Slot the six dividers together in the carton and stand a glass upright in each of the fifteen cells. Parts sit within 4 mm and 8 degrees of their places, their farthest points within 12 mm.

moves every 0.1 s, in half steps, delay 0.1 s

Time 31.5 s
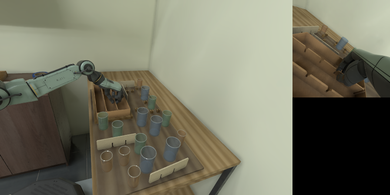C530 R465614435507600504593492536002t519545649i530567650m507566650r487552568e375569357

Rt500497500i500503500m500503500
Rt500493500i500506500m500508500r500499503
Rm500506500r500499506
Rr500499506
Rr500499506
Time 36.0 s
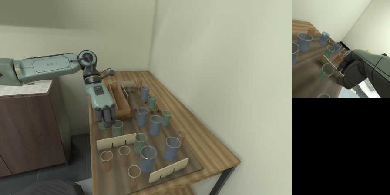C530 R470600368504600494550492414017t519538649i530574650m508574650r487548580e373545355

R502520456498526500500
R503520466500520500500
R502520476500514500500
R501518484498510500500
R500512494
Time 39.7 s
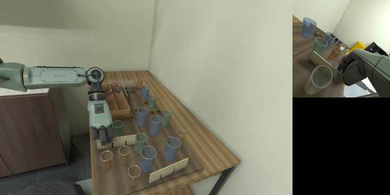C530 R471614358503600492534492406000t520547648i531566649m508564650r487549571e377545357

Ri498494498r500501497
hold
hold
R500494500r499501499
R500486500
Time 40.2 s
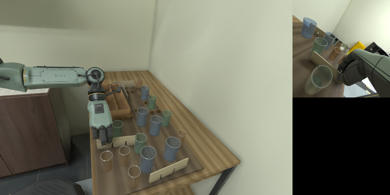C530 R471614358503600492534492406000t519547648i530566649m507564650r487551568e377545357

R500470500
R498450498
R498436498
R500430500
R500428502500498500500
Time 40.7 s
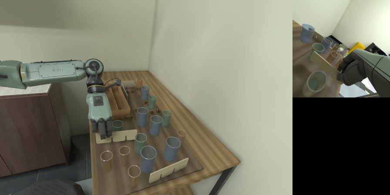C530 R471601358503600492534492406000t519547648i530566649m507564650r486551567e376545356

R499428508500494500500
R497442516500486502500
R498462526500476502500
R497480534500470500500
R497490536500468500500
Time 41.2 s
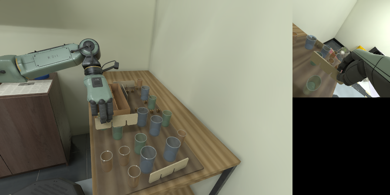C530 R471586363504600493546492412000t519547648i530566649m507564650r486551567e373545355

R497496538500466500500
R495498539500464500500
R495500541500462500500
R497502540500462500500t500514495i499493498m500493497
R497504542502464500500
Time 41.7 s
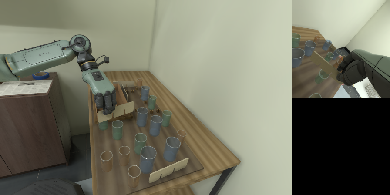C530 R470585374506600494573492432000t519547648i530566649m508564650r486551567e367545352

R495504543502462500500
R495504541502462500500
R497502540502462498500
R497502540502462500500
R497504542502462500500
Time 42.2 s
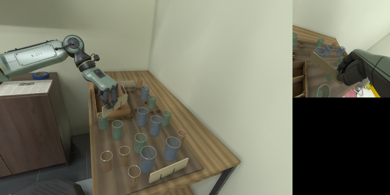C530 R469586385507600497592492463000t519547648i530566650m508564650r486551567e363545349

R497502542502462500500
R495502541500462500500
R495502541500462500500
R497504540502464500500
R497504540502464500500
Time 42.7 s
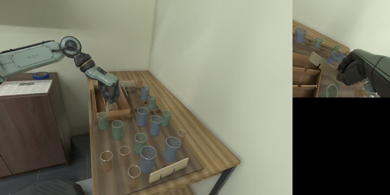C530 R468587397508600499600492498000t519547648i530566650m508564650r486551567e361544348

R497504542502462500500
R497502542502462500500
R497502540502462500500
R497502540502462500500
R497504540500462500500
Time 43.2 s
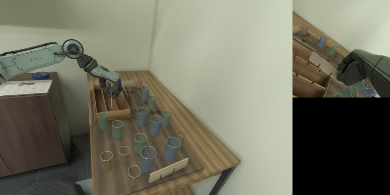C530 R467588409508600502594492533000t519547648i530566650m508564650r486551567e363545349

R497502542500462500500
R497502542502462502500
R497504540502462502500
R497502540500462500500
R497502540500462500500
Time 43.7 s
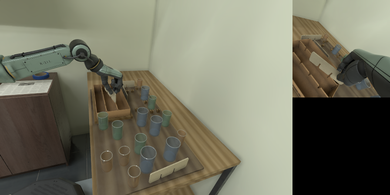C530 R466589420506600505576492565000t519547648i530566650m508564650r486551567e369545353

R497502542502462500500
R497504542502464502500
R497504542500464502500
R497502540500462500500
R497502540500462500500
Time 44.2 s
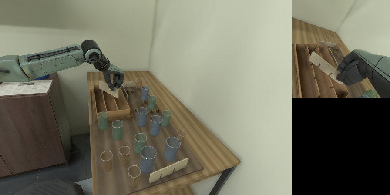C530 R465590432504600506548492587000t519547648i530566650m508564650r486551567e379545359

R497502542500462502500
R497502542502462502500
R499502542502462502500
R499504540500464500500
R497504540500464500500
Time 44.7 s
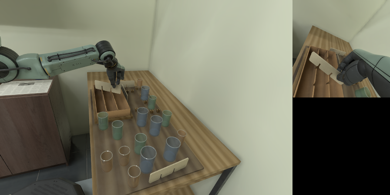C530 R465590444501600508514492599000t519547648i530566650m508564650r486551567e392543366

R497504538500464500500
R497504538500466500500
R497506538500468502500
R499506534500470502500
R498506528502474500500
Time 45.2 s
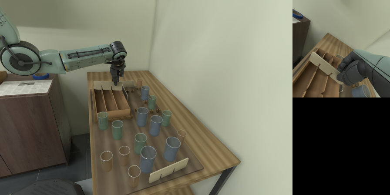C530 R464592454499600507481493598000t519547648i530566650m508564650r486551567e404538376

R500508520502480500500
R499508514500486500500
R499508510500492500500
R500506504
R500506500
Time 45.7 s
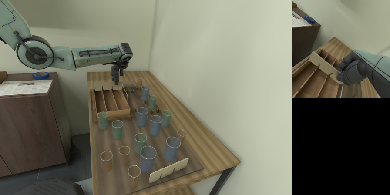C530 R464594459498600508467492594000t519547648i530566650m508564650r486551567e409535379

R500504500
hold
R500502500
hold
hold
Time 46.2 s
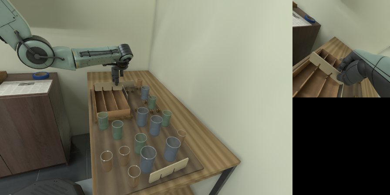C530 R464595459498600508467492594000t519547648i530566650m508564650r486551567e409535379

hold
R500504498500496500500
R500506498500494500500
R500508498500492502500
R500510498500490502500
R500514498500492502500
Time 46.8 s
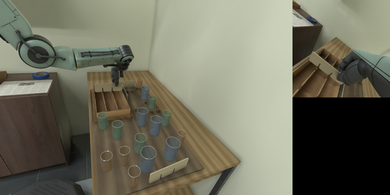C530 R464597458496600508463492592000t519547648i530566650m508564650r486551567e411534381

R500516498500494500500t500513495i499493497
R500516498500496500500
R500514500
R500510500
R500506500
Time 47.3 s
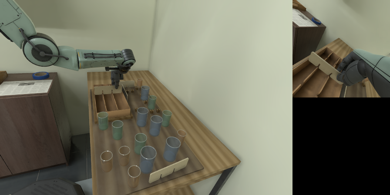C530 R463601458496600507459491591000t519546648i531565649m508564650r486551567e413533381

R500502500
hold
hold
Rt500507498i499497499m500496498
R498500500t501500500i500499500m500499500
Rt500499500i500501500m500501500
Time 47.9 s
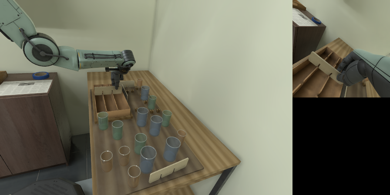C530 R464601458496600507459491591000t519545649i530565649m508564650r486551567e413533381

hold
Rt500500499i500501500m500501500
R498500498t500499500i500502500m500502500
R490500495t500495500i500505500m500506500r500500501
R479500492502502498500t500494500i500507500m500508499r500498506
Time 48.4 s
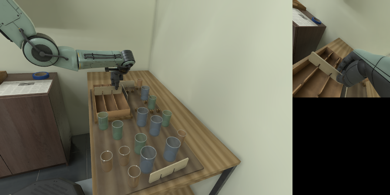C530 R462601458496600507459491591006t519543649i530568649m508568650r486551567e412534381

R465500487502504496500m500506500r501497508
R455500484502504496500m500503500r501497508
R459498485r500499506
R471500490500502500500r500500504
R484502495500502500500
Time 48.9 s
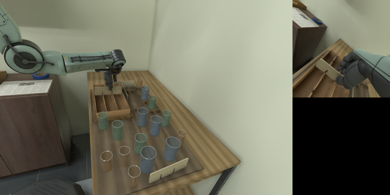C530 R453601454499600509461491592017t519538648i531574649m508574650r486548578e400539374

R492502499
R498500500r500500501
hold
hold
hold
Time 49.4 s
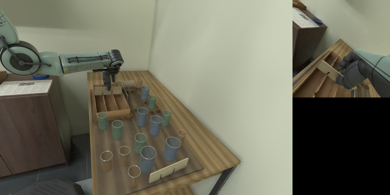C530 R452601454499600509462491592017t519538648i531574649m508574650r487548580e399540374

R494500498t500502500i500498500m500496500
R490500495t500504500i500497500m500495500
R492500497i500497501m500495500
R496500498t500504501i500497501m500495500
Rt500503500i500495500m500495500
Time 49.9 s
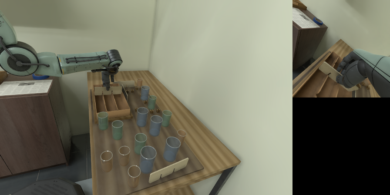C530 R450601453499600509462491592008t519542649i531571650m508568650r487548580e398540373

Rt500504500i500494500m500495500
Rt500505500i500494500m500496500
Rt500501500m500499500
R500508500t501506498i499498499m499496498r500500499
R500518500t501513495i499495497m499493496r500500496
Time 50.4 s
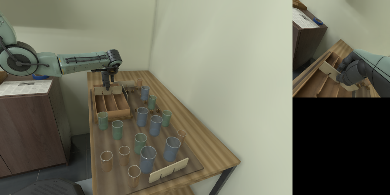C530 R450602453499600509462491592001t519544649i531564651m508564650r487548580e398540373

R500524500t502518493i498493496m499491495
R500530500r500500496
R500534500i498492497m499491496r500500497
R498534500r500500497
R500532500r500501497
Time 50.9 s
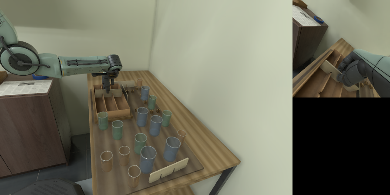C530 R450609453499600509462491592000t519546648i530564650m508563650r487548573e399540373

R500530500
R500522500r500501497
R500514500
Rr500501497
R502504500
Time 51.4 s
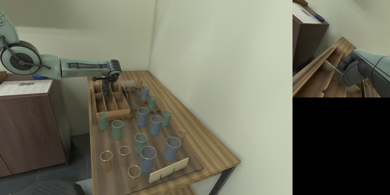C530 R450614453499600509462491592000t520546648i530565650m507563650r487550569e399540374

hold
Rt501516494r500502499
Rt501512496i499494498m500494497r500501499
Rt500504499i500498499m500498499r500499500
R502502500500502500500t500499500i500501500m500501500
R502502500500504500500
R500502500500504500500t500499500i500501500
Rt500499500i500501500m500501500
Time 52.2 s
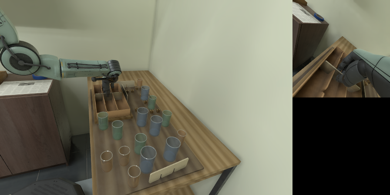C530 R450614453499600509463491593002t519544648i530566650m508565650r487550568e399540373

R500498500500502500500t500497500i500503500m500503500
R500490500t500493500i500507500m500509500r500499504
R500478500500502500500t500494500r500499506
R500456502t500497500r500500508
R502440504498504500500r500499507
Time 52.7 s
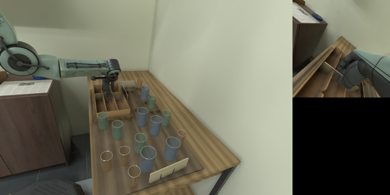C530 R450610453499600509465491593016t519538648i530573650m508573650r487549573e397541372

R509448507496514500500
R513468511494526502500r500500503
R517482515494530502500
R519490516494532502500r500500501
R519494516494534502500
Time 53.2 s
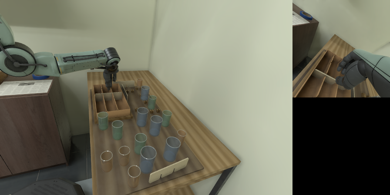C530 R454600456499600505484495599017t519538648i530574650m508574650r487549579e396541372

R519496514494534502500
R519500514492534503500
R519502516492536503500
R522502518494536504500
R522502518496536504500
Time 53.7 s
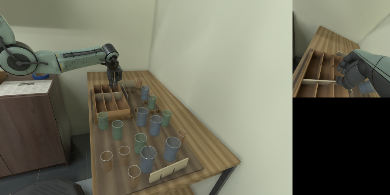C530 R459600460496600498517502598017t519538648i530574650m508574650r487548580e396540375

R521504516494538504500
R521504514494538504500
R521502516496536504500
R521504516496536506500
R521504516496536506500
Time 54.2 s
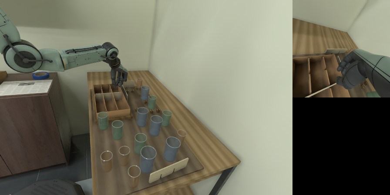C530 R465601464489599497550508586017t519538648i530574650m508574650r487548580e398539379

R521504514496536506500
R521504514496536506500
R521506512498536506500
R519504514498534506500
R519506512498534506500
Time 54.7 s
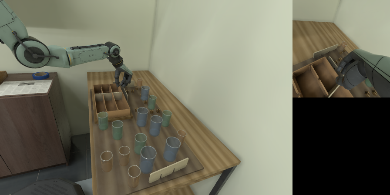C530 R471602468481598499575515564017t519538648i530574650m508574650r487548580e402536385

R519506512498534506500
R517508513500532506500
R517508511500528504500
R513510507500522504500
R509508507500516504500
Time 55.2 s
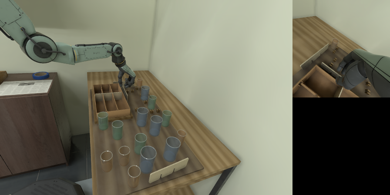C530 R475604472476597505590520539017t519538648i530574650m508574650r487548580e406533391

R506508505500512502500
R504506502
R502504502500502500500
R500502500500502500500
R500500500
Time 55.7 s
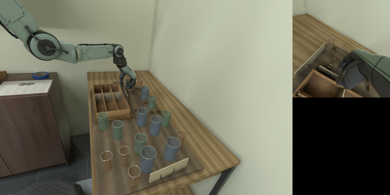C530 R476606473475596507592522532017t519538648i530574650m508574650r487548580e407532392

hold
hold
Rt500502500i500498500m500497500
Rt500503499m500498499
Rt501514496i499493498m500493497r500500497
Rt500501501i500499500m500499500r500500501
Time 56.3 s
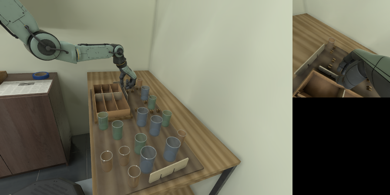C530 R476606473475597507592522532008t520543647i530570649m508571649r487548579e407532392

Rt501503499i500497499m500498499r500500499
Rt501511496i499493498m500494498r500501497
Rt500497501i501502501m500502501r500500501
hold
R500506500
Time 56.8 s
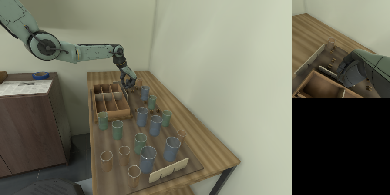C530 R476606473475597507592522532006t520544648i531570650m508570649r487548579e407532392

R500516500i500502500
R502524500
R504528502
R504524502
R502516500
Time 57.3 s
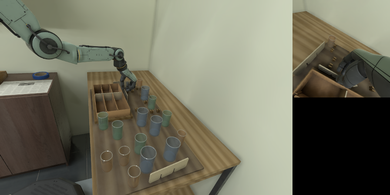C530 R477612473474596507592522532011t520541648i531572650m508571650r487548580e408530394

R502508500
hold
hold
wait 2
Rt500503500i500497500m500497500
Rt500504500i500496500m500496500
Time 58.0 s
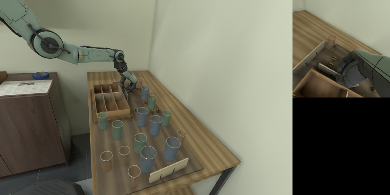C530 R477613473475597507592522532011t520542648i531572650m508571650r487548580e409530394

Rt500504500i500495500m500496500
Rt500504500i500495500m500496500
Rt500504500i500495500m500495500
Rt499500500i500498500m501500500
Rt500506498i499498499m500498499r500500499
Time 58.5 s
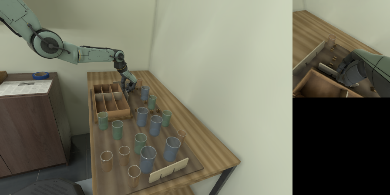C530 R477613473475597507592522532001t520545649i531565650m508566650r487548580e409530394

Rt501512495i499496498m500496497r500500496
Rt502515494i498494497m499493496
Rr500500496
Ri498493497r500500497
Rr500500497
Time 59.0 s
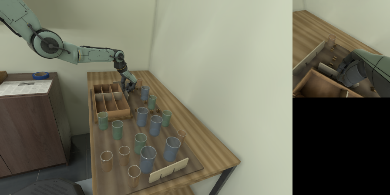C530 R477613473475597507592522532000t520547648i530565650m508566649r487548575e409530394

Rt502513496r500500497
Rr500501497
hold
Rr500501497
hold
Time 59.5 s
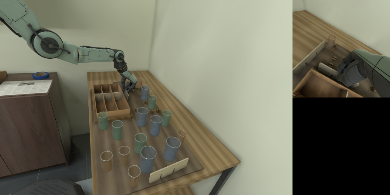C530 R477613473475597507592522532000t520547648i530565650m508566649r487549571e409530394

hold
R500494500r500502498
R500484500
R500468500
R500450500
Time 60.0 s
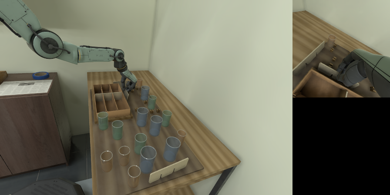C530 R477611473475597507592522532000t520547648i530565650m508566649r487552567e408531393

R498438500
R498430500
R498430494500504500500
R497436486500512498500
R492454475500522498500
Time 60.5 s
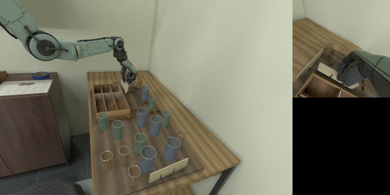C530 R477593472476597508593521530000t520547648i530565650m508566649r487552567e405533391

R489474467502528496500
R487488461502532494500
R487496461500534494500
R487500459500536494500
R487504459500536494500
